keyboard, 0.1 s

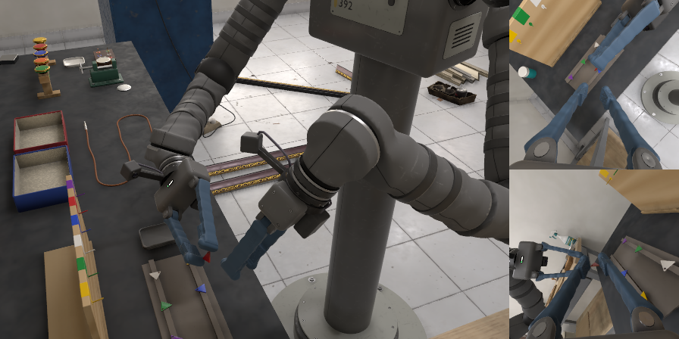R -83 518 534, 30 12 -95, -63 77 -11, 19. L -19 503 495, -52 85 5, 56 30 77, 26. Camera 607, 0 57 82, 100 0 0

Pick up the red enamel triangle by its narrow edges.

R> a6 r3 w1 i1 e2 l3 x1 L> a3 r1 w3 i3 q3 j1
